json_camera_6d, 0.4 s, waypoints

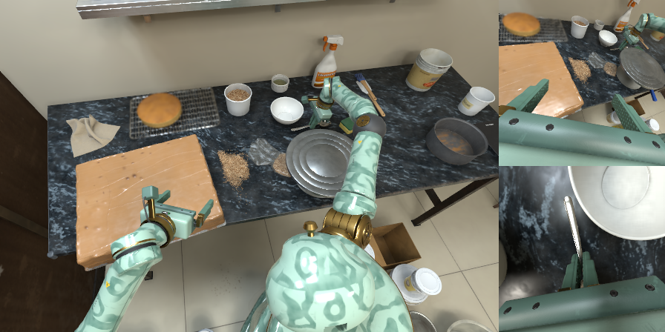R 284 -186 1154, -18 56 81, -21 -82 53, 6. L -158 87 657, 23 -34 91, 97 18 -17, 110. Camera 1779, 2 -54 -84
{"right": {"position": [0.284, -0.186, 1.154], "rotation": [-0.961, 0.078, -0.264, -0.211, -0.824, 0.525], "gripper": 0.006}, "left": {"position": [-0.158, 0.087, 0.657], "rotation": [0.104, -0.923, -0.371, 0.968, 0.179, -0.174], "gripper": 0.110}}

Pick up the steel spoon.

{"right": {"position": [0.285, -0.220, 1.100], "rotation": [-0.961, 0.079, -0.263, -0.211, -0.824, 0.526], "gripper": 0.003}, "left": {"position": [-0.158, 0.087, 0.657], "rotation": [0.105, -0.922, -0.372, 0.968, 0.180, -0.173], "gripper": 0.110}}
